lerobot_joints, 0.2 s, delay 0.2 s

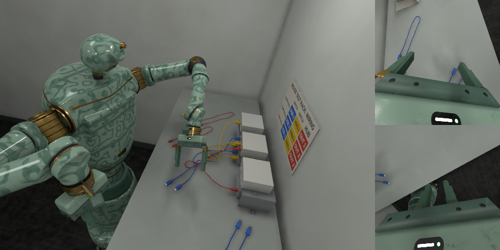R joints 129 77 -96 120 141 -122 86, 423 -363 252, 17 0 -98, 0 -100 0, 30. L joints 122 28 -118 106 107 -30 -17, 531 -14 177, 27 -63 -73, -93 2 -37, 110. Torso joints 271. Base. Camera 736 -525 793, -33 73 -60, 89 46 7
{"right_j1.pos": 128.9, "right_j2.pos": 76.8, "right_j3.pos": -96.3, "right_j4.pos": 120.4, "right_j5.pos": 141.2, "right_j6.pos": -121.5, "right_j7.pos": 85.9, "right_grip.pos": 27, "left_j1.pos": 122.3, "left_j2.pos": 27.7, "left_j3.pos": -117.8, "left_j4.pos": 105.7, "left_j5.pos": 106.6, "left_j6.pos": -29.7, "left_j7.pos": -16.8, "left_grip.pos": 100, "t1.pos": 271.0, "forward.pos": 0.0, "left.pos": 0.0, "turn_left.pos": 0.0}

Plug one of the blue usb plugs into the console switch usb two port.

{"right_j1.pos": 128.9, "right_j2.pos": 76.9, "right_j3.pos": -96.3, "right_j4.pos": 120.4, "right_j5.pos": 141.2, "right_j6.pos": -121.5, "right_j7.pos": 85.9, "right_grip.pos": 27, "left_j1.pos": 125.2, "left_j2.pos": 25.9, "left_j3.pos": -119.2, "left_j4.pos": 110.8, "left_j5.pos": 124.5, "left_j6.pos": -42.9, "left_j7.pos": -6.0, "left_grip.pos": 100, "t1.pos": 271.0, "forward.pos": 0.0, "left.pos": 0.0, "turn_left.pos": 0.0}
